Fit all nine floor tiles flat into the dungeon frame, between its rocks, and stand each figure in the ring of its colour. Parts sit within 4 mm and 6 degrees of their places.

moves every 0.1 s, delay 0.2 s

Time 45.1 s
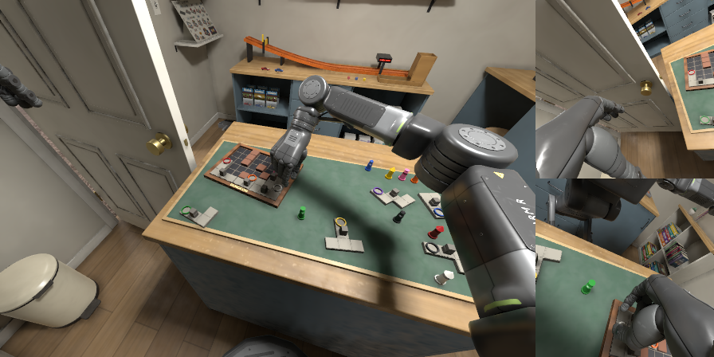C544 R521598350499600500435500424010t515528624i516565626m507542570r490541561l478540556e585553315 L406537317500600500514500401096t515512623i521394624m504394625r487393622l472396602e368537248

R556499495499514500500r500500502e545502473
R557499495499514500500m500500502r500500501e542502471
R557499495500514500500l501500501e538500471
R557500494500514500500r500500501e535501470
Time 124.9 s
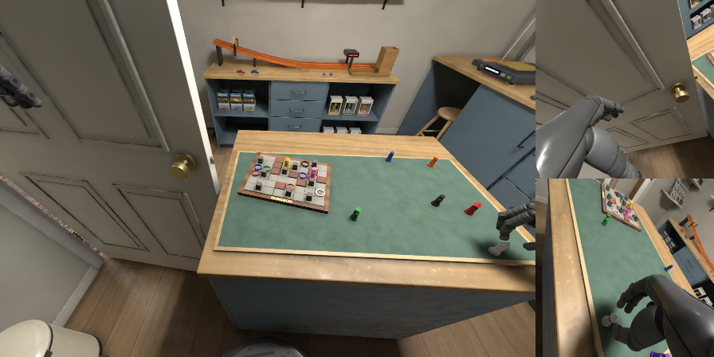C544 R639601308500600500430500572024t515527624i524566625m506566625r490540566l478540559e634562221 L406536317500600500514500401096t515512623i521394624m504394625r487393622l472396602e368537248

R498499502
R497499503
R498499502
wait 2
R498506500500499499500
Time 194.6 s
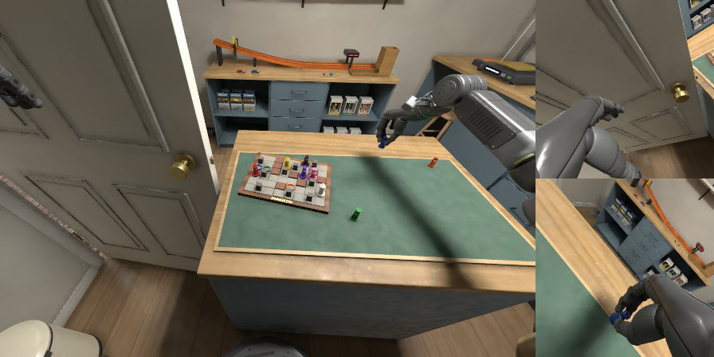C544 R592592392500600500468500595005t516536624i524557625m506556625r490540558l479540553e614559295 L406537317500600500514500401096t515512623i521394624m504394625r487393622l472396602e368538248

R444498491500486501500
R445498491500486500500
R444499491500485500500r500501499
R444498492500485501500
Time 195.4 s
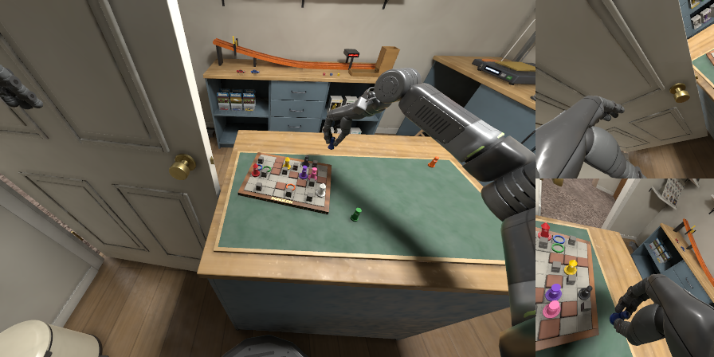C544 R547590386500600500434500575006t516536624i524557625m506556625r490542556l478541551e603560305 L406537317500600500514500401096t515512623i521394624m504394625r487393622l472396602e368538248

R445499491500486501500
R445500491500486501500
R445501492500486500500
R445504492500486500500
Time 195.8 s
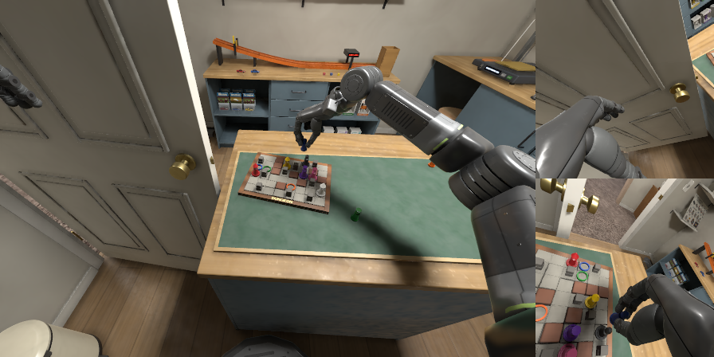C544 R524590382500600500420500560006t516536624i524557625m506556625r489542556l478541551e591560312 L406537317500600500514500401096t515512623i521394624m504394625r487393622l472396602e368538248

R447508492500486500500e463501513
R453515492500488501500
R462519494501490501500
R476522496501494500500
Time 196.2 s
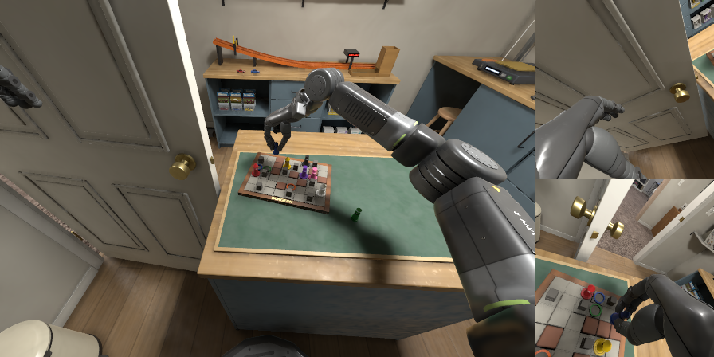C544 R502593379500600499410500543005t516536624i524557625m506556625r489542556l478541551e577561318 L406537317500600500514500401096t515512623i521394624m504394625r487393622l472396602e368538248

R488518498501497500500
R498511499
hold
hold
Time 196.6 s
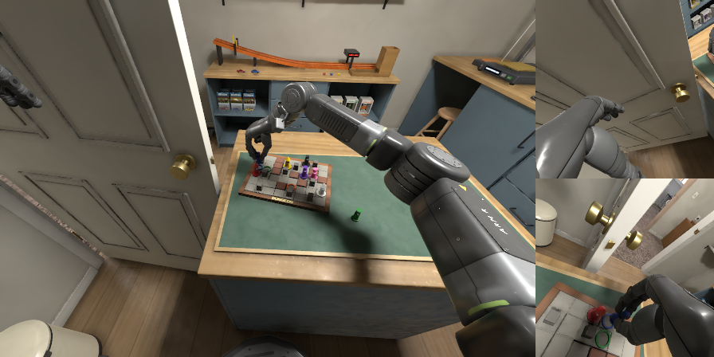C544 R493601378500600500407500536005t516536624i524557625m506556625r489542556l478541551e572565318 L406537317500600500514500401096t515512623i521394624m504394625r487393622l472396602e368538248

hold
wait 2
R502499499
hold
R502499499
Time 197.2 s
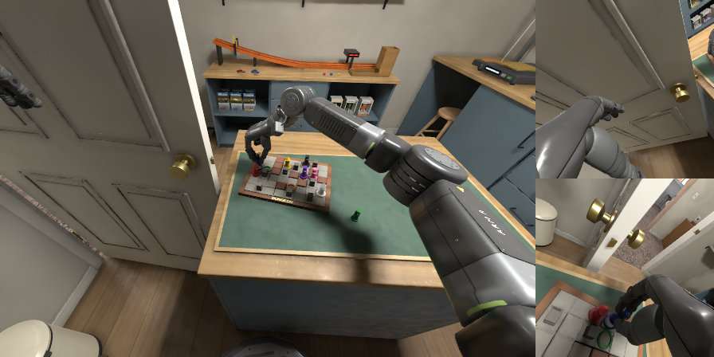C544 R493602378500600500407500536005t516536624i524557625m506556625r489542556l478541551e572565318 L406537317500600500514500401096t515512623i521394624m504394625r487393622l472396602e368538248

hold
hold
R501502499
R501505499
R501506499
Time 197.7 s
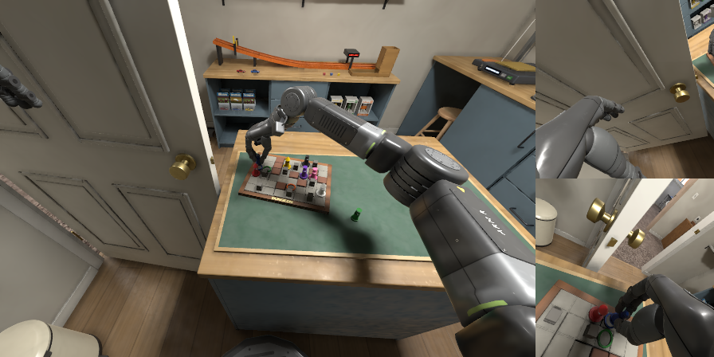C544 R494602378500600500407500536005t516536624i524557625m506556625r489542556l478541551e572565318 L406537317500600500514500401096t515512623i521394624m504394625r487393622l472396602e368538248

R501504499
R501504499t500508498i499495498r500501500
R501505499
R502504499
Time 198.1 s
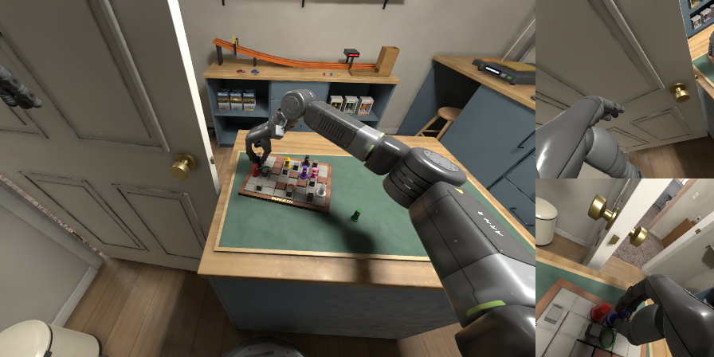C544 R493604378500600500407500536005t516536624i524557625m506556625r489543556l478541551e572566318 L406537317500600500514500401096t515512623i521394624m504394625r487393622l472396602e368538248

hold
hold
hold
Rt500505499i499498500m500498499
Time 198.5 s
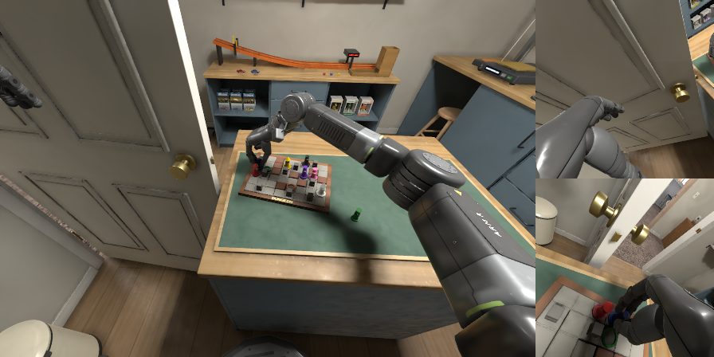C544 R494606378500600500407500536006t516535625i524557625m506556625r490543556l478541551e572567318 L406537317500600500514500401096t515512623i521394624m504394625r487393622l472396602e368538248

R501498499500501500500t500499500i500499500m500499500
Ri500501500m500501500
R501498500t500498500i500502500m500502500
R501497500t500498500i500503500m500503500
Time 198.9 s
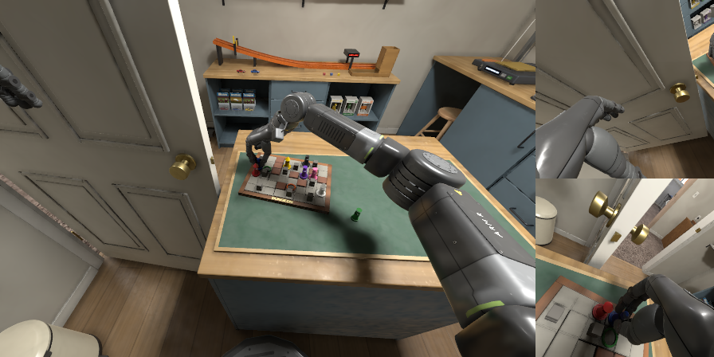C544 R494606378500600500407500537008t515534625i524557625m506556626r490543556l478541551e572567318 L406537317500600500514500401096t515512623i521394624m504394625r487393622l472396602e368538248

R501494499t500497500i500503500m500503500
R501486499t500494500i500507500m500508500r500498503l500500502
R501479499r500499503l500499503
R501475499r500498507l501498506
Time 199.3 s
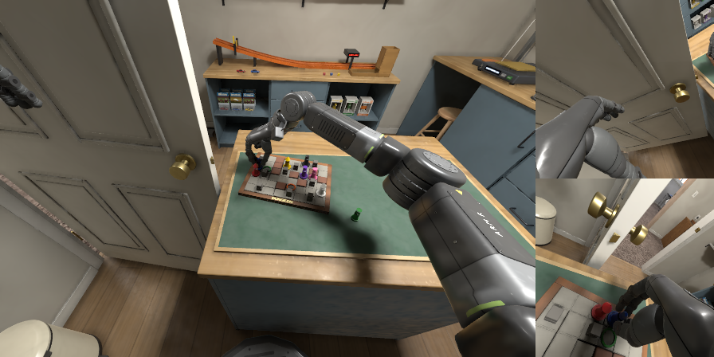C544 R494604378500600500407500537015t515531625i524561625m506561625r490543556l478541551e572566318 L406537317500600500514500401096t515512623i521394624m504394625r487393622l472396602e368538248

R502478499r500500504l500499503
R510484500500503500500r500499503e506489500
R521489501500506500500r500500502l500500502
R539494502500512500500
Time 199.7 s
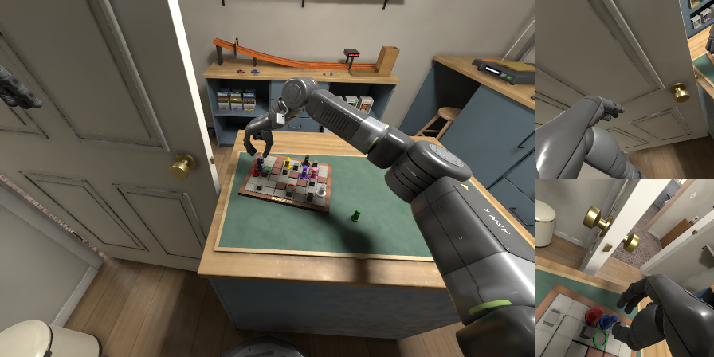C544 R495595378500600500408500538024t515527625i524566625m506566626r490541562l478540556e573562318 L406537317500600500514500401096t515512623i521394624m504394625r487393622l472396602e368538248

R553497502500516500500r500500502
R561499502499519500500r500500502l501500502
R561499502500518501500e543499481
R560499503500518500500r500499501e540498479
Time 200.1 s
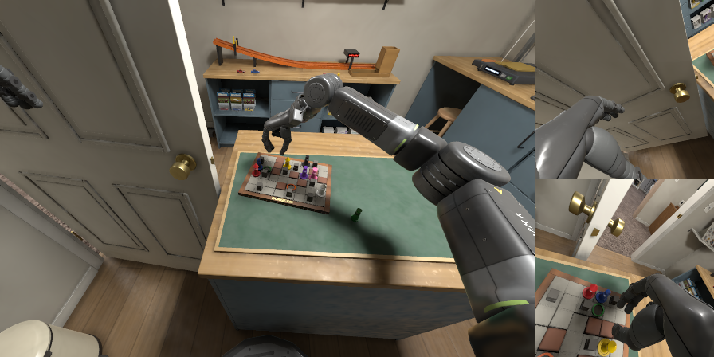C544 R513594380500600500417500556024t515527625i524566625m506566626r490541564l478540558e588562314 L406537317500600500514500401096t515512623i521394624m504394625r487393622l472396602e368538248

R560500503500519500500r500499501e536497479
R560500503499519500500l500499501
R561500503500519500500
R561499503500518499500
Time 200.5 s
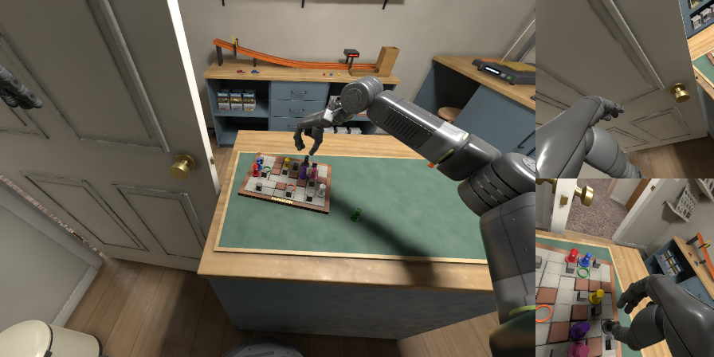C544 R537595381499600500435500576024t515527625i524566625m506566626r490540566l479539559e603561305 L406537317500600500514500401096t515512623i521394624m504394625r487393622l472396602e368538248

R560498503500518499500
R560498503500519500500
R560500503500519500500e520495480
R560500503500519500500
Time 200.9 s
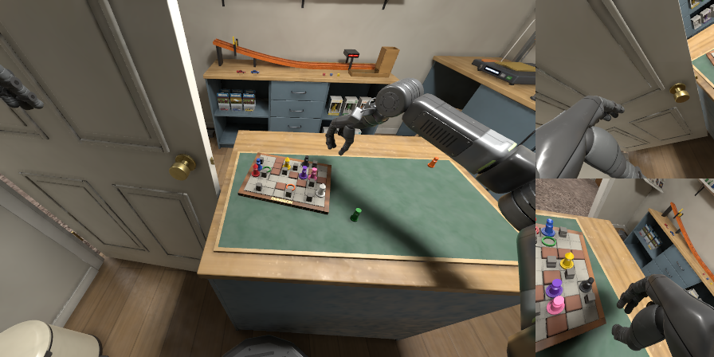C544 R561594383500600500456500590024t515527625i524566625m506566626r490540566l478539560e613561296 L406537317500600500514500401096t515512623i521394624m504394625r487393622l472396602e368538248

R560499503500518500500
R560498503500519499500
R560499503500519499500
R559499503500519499500
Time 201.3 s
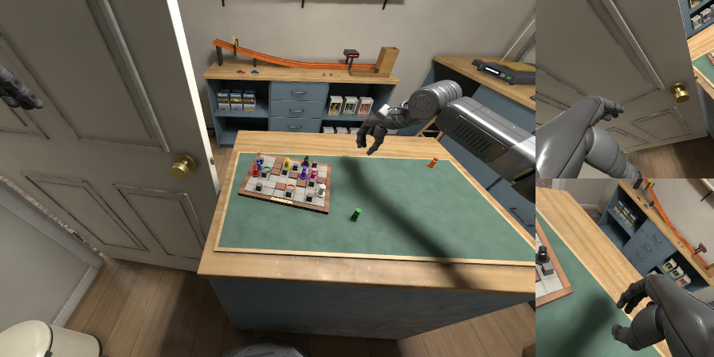C544 R586595385499600500481500598024t515527625i524566625m506566626r490540566l478539560e619559289 L406537317500600500514500401096t515512623i521394624m504394625r487393622l472396602e368538248

R560499502500518500500
R559499502500518500500
R560499502500519500500e503495496
R560500503500519499500
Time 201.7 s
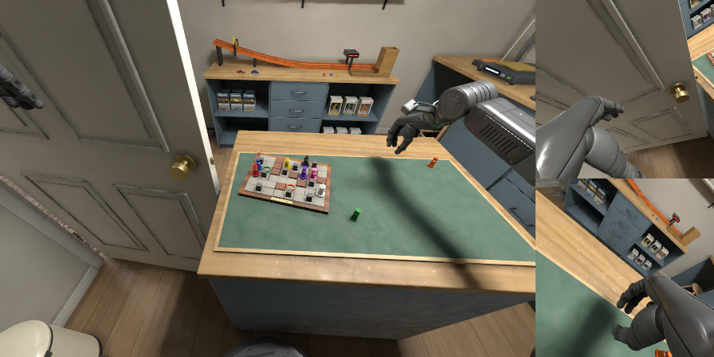C544 R610595386499600500507501600024t515527625i524566625m506566626r490540566l478539560e622559286 L406537317500600500514500401096t515512623i521394624m504394625r487393622l472396602e368538248

R560500503500519499500
R557504503500518499500
R555507503500517499500
R543512502501514499500
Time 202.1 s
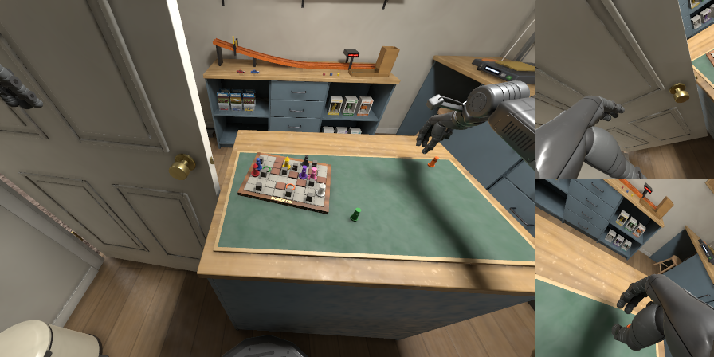C544 R634596387499600499533501594024t515527625i524566625m506566626r490540566l478539560e621558287 L406537317500600500514500401096t515512623i521394624m504394625r487393622l472396602e368538248

R528514501501509499500
R513510500
R504503500500502500500
hold
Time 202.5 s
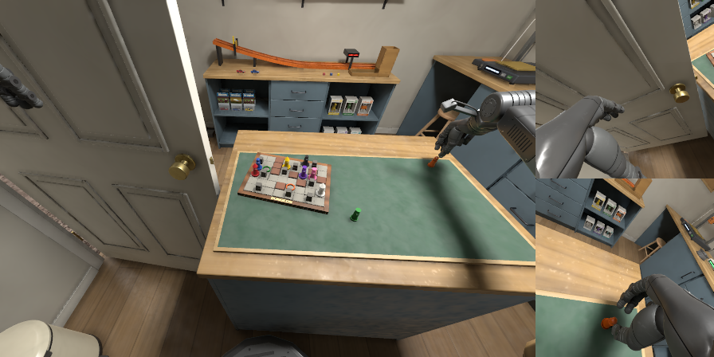C544 R647601388500600500546501589024t515527625i524566625m506566626r490540566l478539560e618559290 L406537317500600500514500401096t515512623i521394624m504394625r487393622l472396602e368538248

R498498499
hold
hold
R498505498500499499500
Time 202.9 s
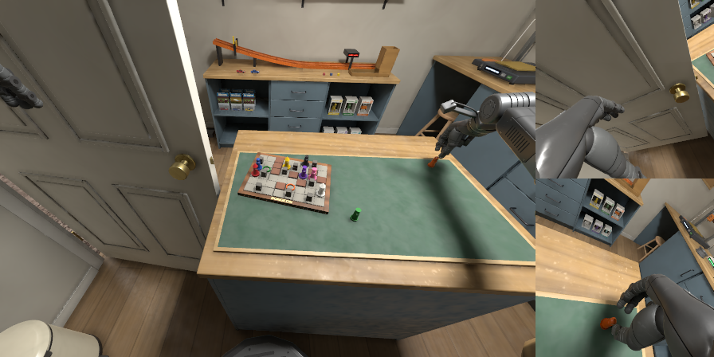C544 R647601388499600500547501588024t515527625i524566625m506566626r490540566l478539560e618559291 L406537317500600500514500401096t515512623i521394624m504394625r487393622l472396602e368538248

R497512497501498499500
R498517497
R500516498t500504500i500497500m500497500
R499512499t500506500i500495500m500495500
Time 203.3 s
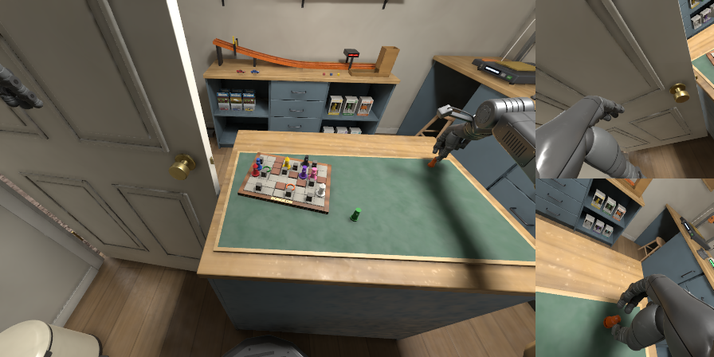C544 R647606388500600500545500589024t515527625i524566625m506566626r490540566l478539560e619561289 L406537317500600500514500401096t515512623i521394624m504394625r487393622l472396602e368538248

R499507500t500506500m500495500
Rt500506500i500495500m500494500
R499500499t500506500i500495500m500494500
Rt500506500i500495500m500494500
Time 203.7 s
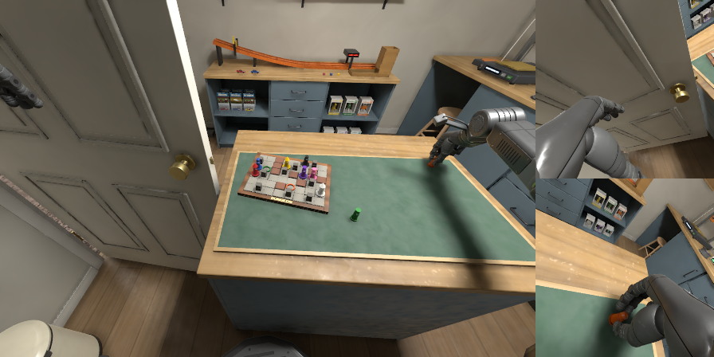C544 R647610388500600500545500589012t515533625i524561625m506561626r490540566l478539560e619563289 L406537317500600500514500401096t515512623i521394624m504394625r487393622l472396602e368538248

Rt500502500i500494500m500494500
Rt500504498i499498499m500498499
Rt501510496i499497498m500497497r500500498l501501498
Rt501516495i498496498m500496497r500500497
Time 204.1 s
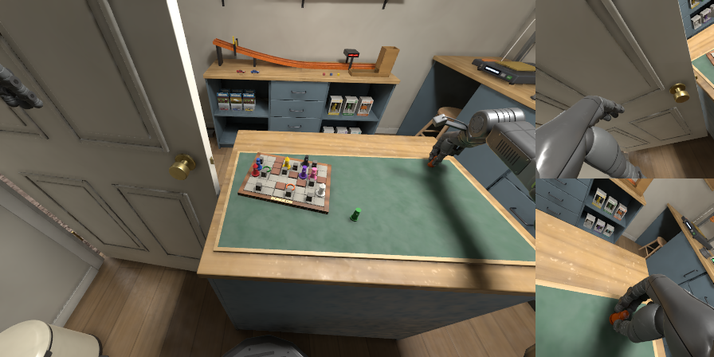C544 R647610388500600500545500589007t515534626i524557626m506556626r490540566l478539560e619563289 L406537317500600500514500401096t515512623i521394624m504394625r487393622l472396602e368538248

Rt501516495i499494498m500495497l501500497
Rt501514496r500500497l501500497
Rt501512496i498492497m500494497r500500497
R499498499r500500497l500500498
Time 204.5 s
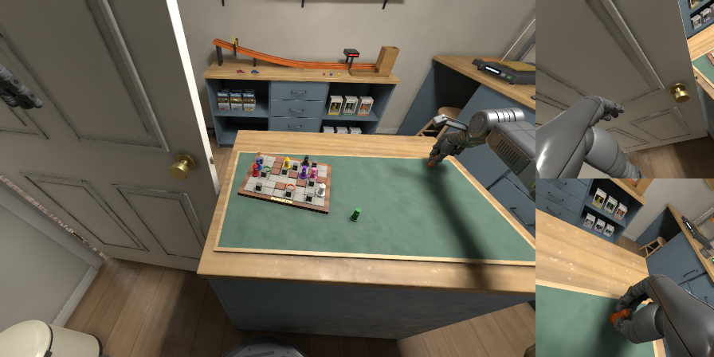C544 R647610388500600500545500589005t516538624i524558626m506557625r490540563l479539557e619563289 L406537317500600500514500401096t515512623i521394624m504394625r487393622l472396602e368538248

R498497499r500500497l500500498
hold
R498498499r500501497l500501498
hold
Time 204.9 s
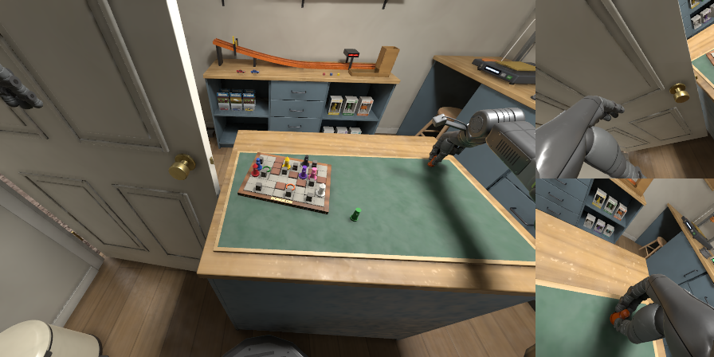C544 R646609388500600500545500589005t515537625i524558625m506556625r490540560l479539554e619562289 L406537317500600500514500401096t515512623i521394624m504394625r487393622l472396602e368538248

hold
Rr500501498l500501498
R499491498
R496478498500499500500
R487466496500496500500r500502499l500501499e505487494
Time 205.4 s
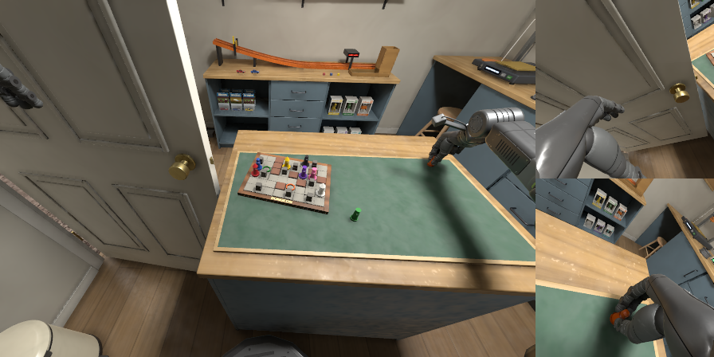C544 R646609388500600500545500589005t515537625i524558625m506556625r490541557l478541552e619562288 L406537317500600500514500401096t515512623i521394624m504394625r487393622l472396602e368538248

R474460493500493500500e509484488
R462464489500490500500
R453473487500487500500
R447482486500485500500
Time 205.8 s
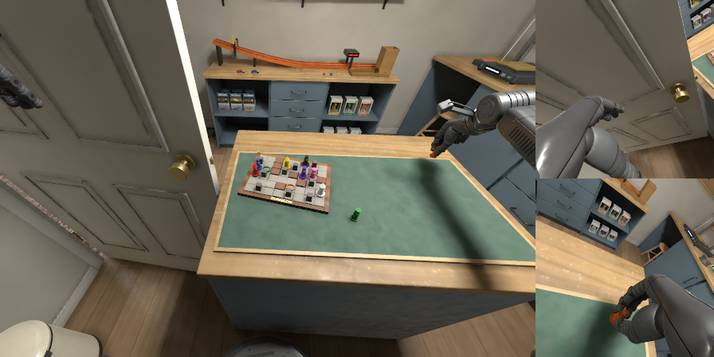C544 R637595385500600500537500593005t515537625i524558625m506556625r490543556l478542551e623557285 L406536317500600500514500401096t515512623i521394624m504394625r487393622l472396602e368538248

R445490485499484500500
R444495485499484500500
R444497486500484501500
R444499485500484501500
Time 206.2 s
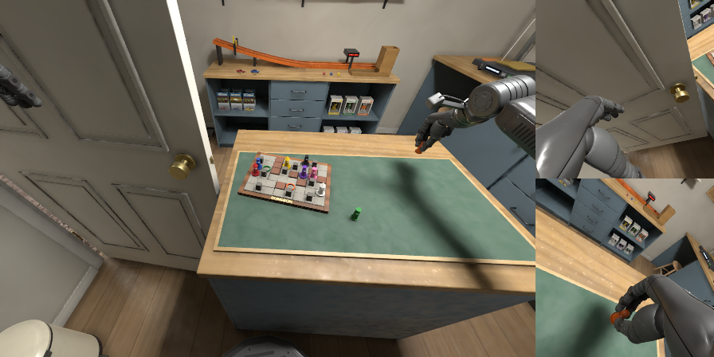C544 R616590380501600500517500599005t515537625i524558625m506556625r490543556l478542551e626557280 L406536317500600500514500401096t515512623i521394624m504394625r487393622l472396602e368538248

R444499485500484501500
R444499485499484500500e498499503
R444499486499484500500e497497505
R445499486500485500500
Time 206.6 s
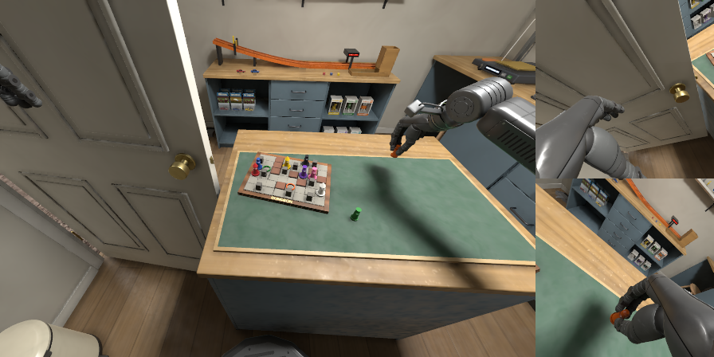C544 R594591374501600500495500600005t515537625i524558625m506556625r490543556l478542551e626558279 L406536317500600500514500401096t515512623i521394624m504394625r487393622l472396602e368538248

R445500486500485501500
R444498486500484501500
R445499486499484501500
R445499485500484500500
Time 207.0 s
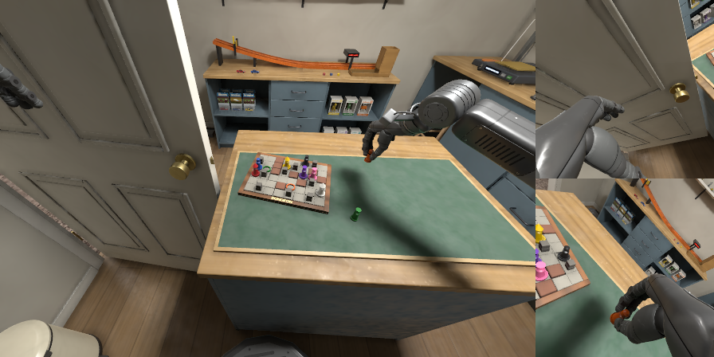C544 R571591369500600500474500596005t515537625i524558625m506556625r490543556l478542551e624558283 L406537317500600500514500401096t515512623i521394624m504394625r487393622l472396602e368538248

R445499485500485500500
R444499485500485500500e484500520
R445501486500484501500e481500522
R445503486500484501500e480501522
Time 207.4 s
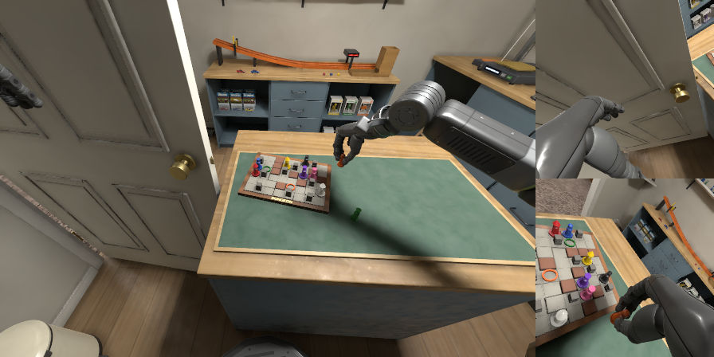C544 R549591363501600500454500589005t515537625i524558625m506556625r490543556l478542551e618559291 L406537317500600500514500401096t515512623i521394624m504394625r487393622l472396602e368538248

R447508485500485500500
R450511486500486500500
R456518488500487500500
R468521491500491501500
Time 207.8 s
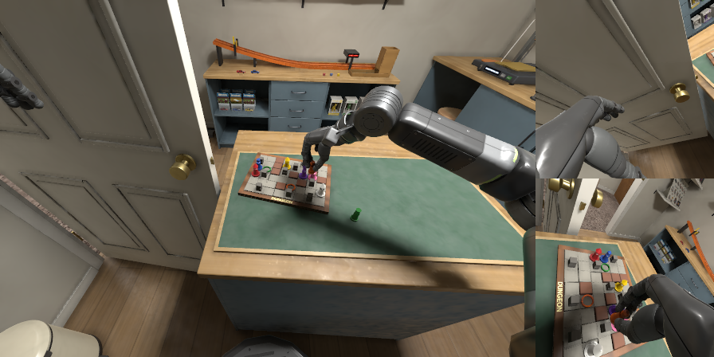C544 R528594358501600500436500577005t515537625i524558625m506556625r490543556l478542551e610560300 L406537317500600500514500401096t515512623i521394624m504394625r487393622l472396602e368538248

R483521495500495501500
R494515497
R499507498
hold
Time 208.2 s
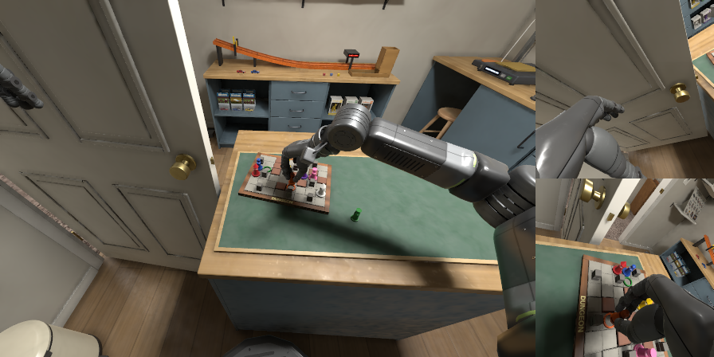C544 R519602356500600500429500571005t515537625i524558625m506556625r490543556l478542551e605564303 L406537317500600500514500401096t515512623i521394624m504394625r487393622l472396602e368538248

Rt500513496i499493498m499495498r499500500
hold
hold
hold
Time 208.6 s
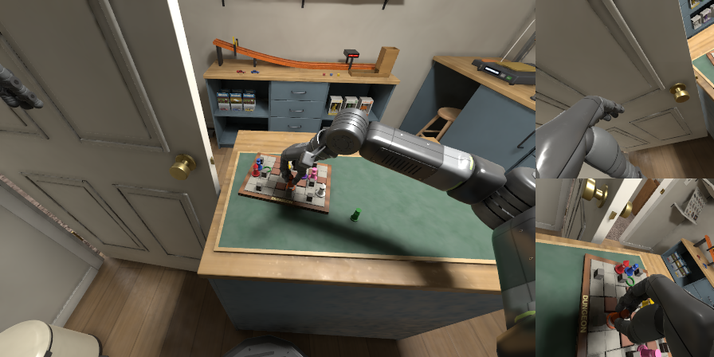C544 R518603355500600500429500571005t515537625i524558626m506557625r490543556l478542551e605565303 L406537317500600500514500401096t515512623i521394624m504394625r487393622l472396602e368538248

R502499500
hold
R502499499
hold
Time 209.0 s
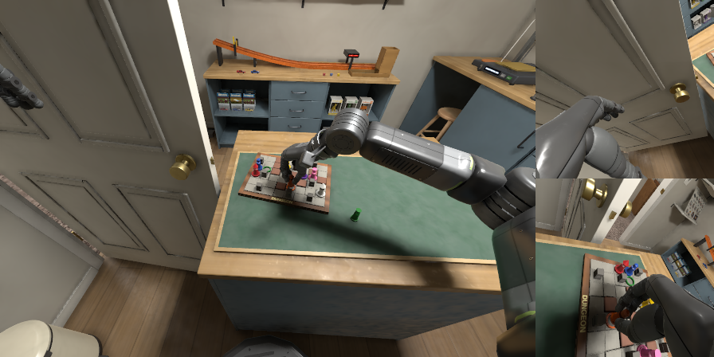C544 R519603356500600500429500571005t515538625i524558626m505557625r490543556l478542551e605565303 L406537317500600500514500401096t515512623i521394624m504394625r487393622l472396602e368538248

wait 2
R501501499500500502500
R502503499500500503500
R502504499500500503500
R501503499
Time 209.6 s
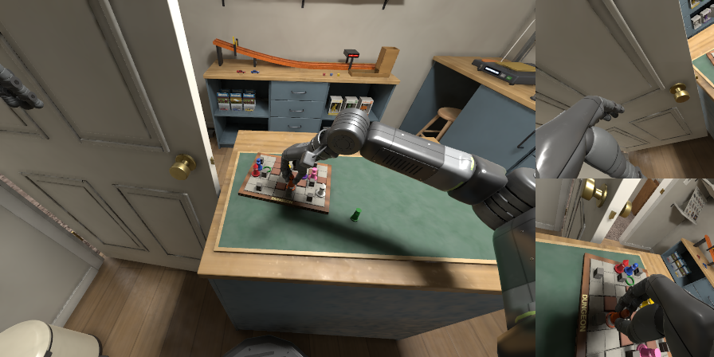C544 R519603356499600500429499571005t515538625i524558626m505557625r490543556l478542551e606565302 L406537317500600500514500401096t515512623i521394624m504394625r487393622l472396602e368538248

R500505499
R500506499
hold
hold
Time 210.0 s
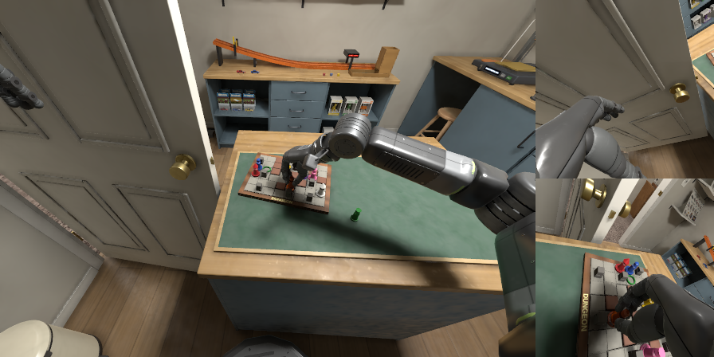C544 R519605356497600500429498571005t515538625i524558626m505557625r490543556l478542551e607567301 L406537317500600500514500401096t515512623i521394624m504394625r487393622l472396602e368538248

R501499499
hold
hold
Rt501506498i499496499m500497499
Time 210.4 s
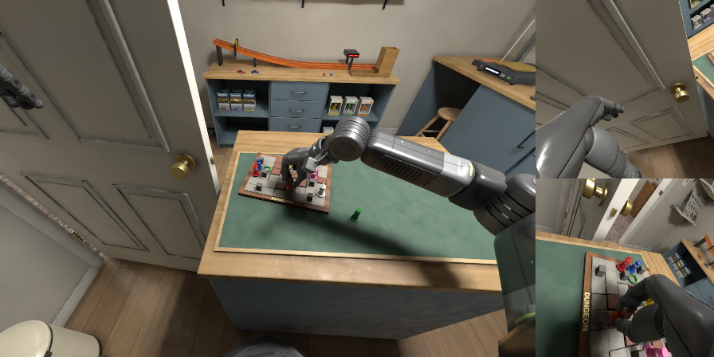C544 R519606356497600500429498571005t515538625i524558626m505557625r490543556l478542551e607567301 L406537317500600500514500401096t515512623i521394624m504394625r487393622l472396602e368538248

R501498499500501500500t501500500i500499500m500499500
Rt500499500i500501500m500501500
Rt500499500i500502500m500502500
R500497499t500499500i500503500m500503500
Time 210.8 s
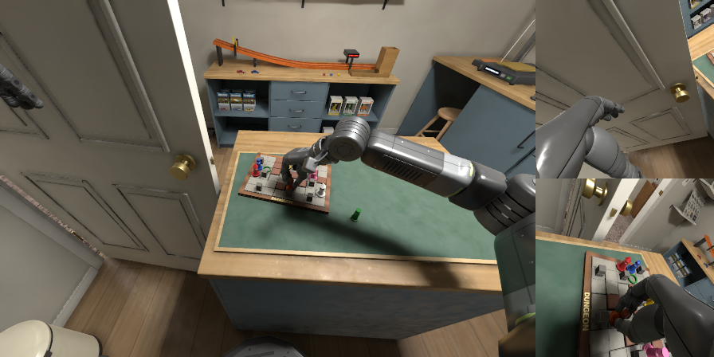C544 R519606356497600500430498571007t515536625i524559626m505557626r490543556l478542551e607567301 L406537317500600500514500401096t515512623i521394624m504394625r487393622l472396602e368538248

R500494499t500498500i500503500m500503500
R500486499t500492500i500508500m500509500r500499504l501499503
R501479499i500505500m500507500l500499503
R501476499m501505500r500498507l501498506e500487502
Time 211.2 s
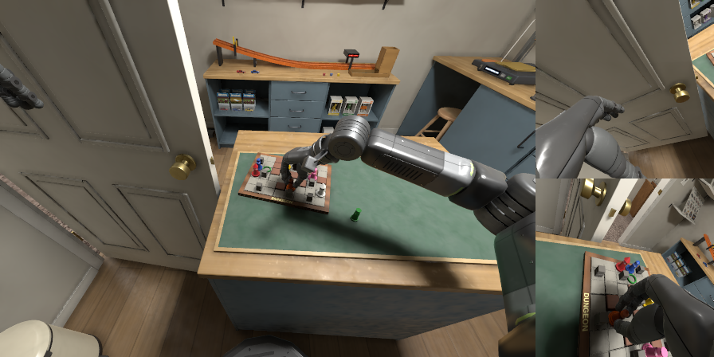C544 R519605356497600500430498571012t515534625i524562626m505560626r490543556l478542551e607566302 L406537317500600500514500401096t515512623i521394624m504394625r487393622l472396602e368538248

R502478498l500499504
R507484495r500500504l500500503
R516491490r500500502l500500502
R529495482500500499500r500500502
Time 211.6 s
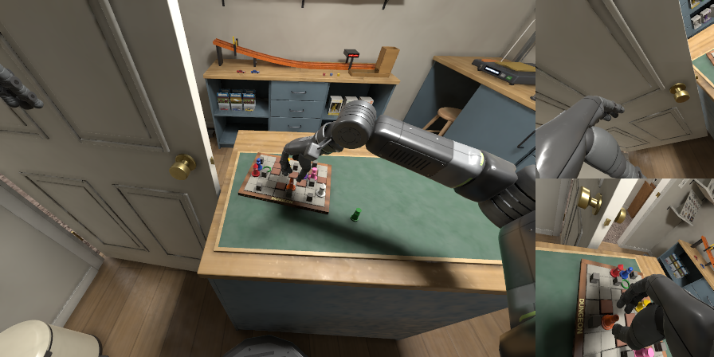C544 R519596355497600500430498571024t515528625i524567626m506567626r490541563l478540556e607562302 L406537317500600500514500401096t515512623i521394624m504394625r487393622l472396602e368538248

R540496476
R545498473500500499500r500500502l501500501
R546500473
R545501473500500499500
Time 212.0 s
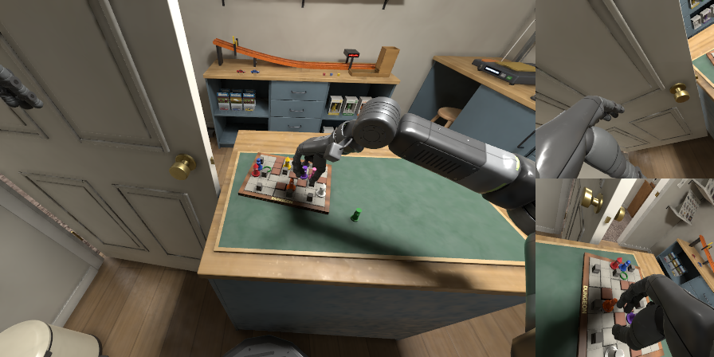C544 R532594348498600500430498571024t515527625i524566626m506567626r490541565l478540558e619561290 L406537317500600500514500401096t515512623i521394624m504394625r487393622l472396602e368538248

R544502474l500499501
R543505475500500499500
R541508476499500498500
R530512482
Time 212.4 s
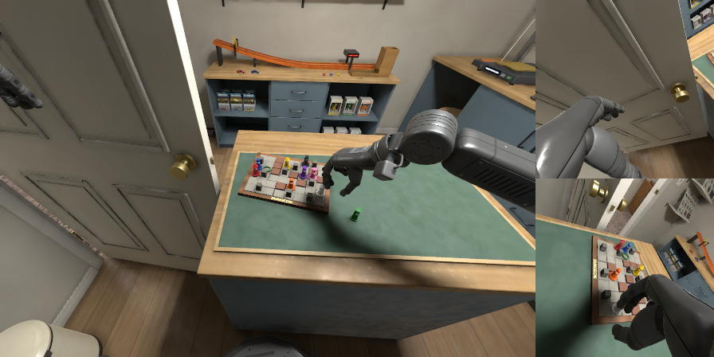C544 R549595338499600501430499571024t515527625i524566626m506567626r490541566l479539559e630558271 L406537317500600500514500401096t515512623i521394624m504394625r487393622l472396602e368538248

R518514489
R508510495
hold
hold
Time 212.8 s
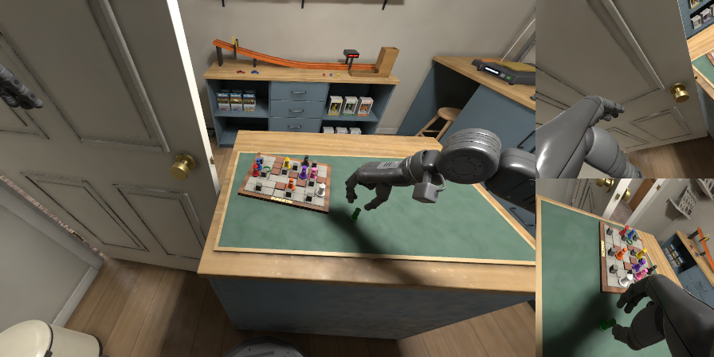C544 R560600332500600500430500571024t515527625i524566626m506567626r490541566l478539560e634557261 L406537317500600500514500401096t515512623i521394624m504394625r487393622l472396602e368538249

hold
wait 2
R499500501
hold
hold
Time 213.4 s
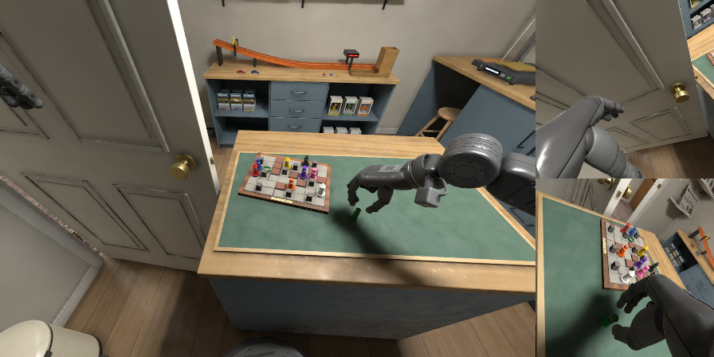C544 R560601331500600500430500571024t515527625i524566626m506567626r490541566l478539560e634557261 L406537317500600500514500401096t515512623i521394624m504394625r487393622l472396602e368538248

hold
R500506500501499500500
R499513499
R499518499
R500518499t500504500i499495500m500496500
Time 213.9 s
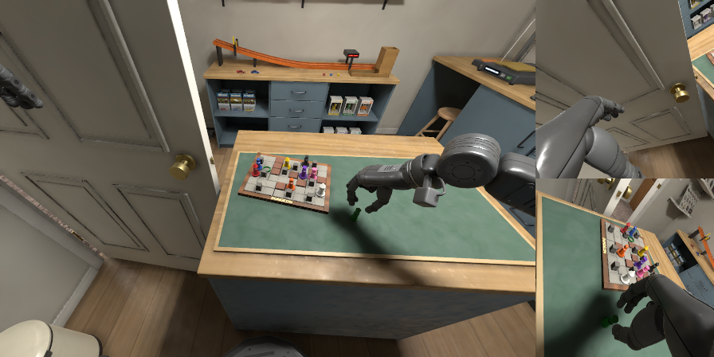C544 R560602332500600500429500571024t515527625i524566626m506567626r490541566l478539560e634557261 L406537317500600500514500401096t515512623i521394624m504394625r487393622l472396602e368538248

R500514500t500506500i499493500m500494500
R500509500t500507500i500492500
Rt500506499i500492499m500494499
Rt500506499i500492499m500494499
